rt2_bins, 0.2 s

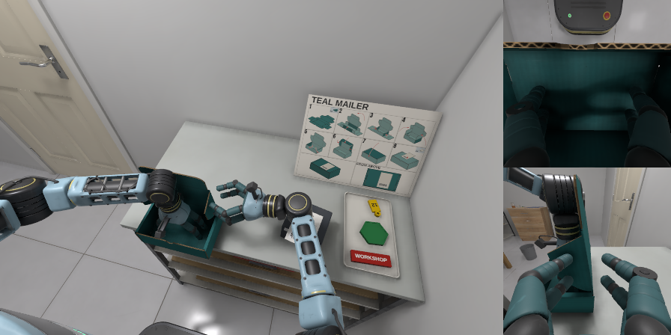R 485 -128 941, 0 98 -20, 100 0 0, 39, tips 18 -27 131, 19 28 131, -19 28 131, -19 -29 131. L 436 -4 815, 0 0 -100, 0 100 0, 112, tips 19 67 131, 19 -66 131, -19 -66 131, -19 67 131. Base. Camera 148 -316 1548, 61 17 -78, 25 -97 -1

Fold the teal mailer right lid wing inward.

0 128 140 128 128 128 128 152 128 128 128 128 128 128 128 127 128 128 129 128 128 128 128 128 128 128 0 128 128 128 128 128 128 128 129 129 128 127 128 128 128 128
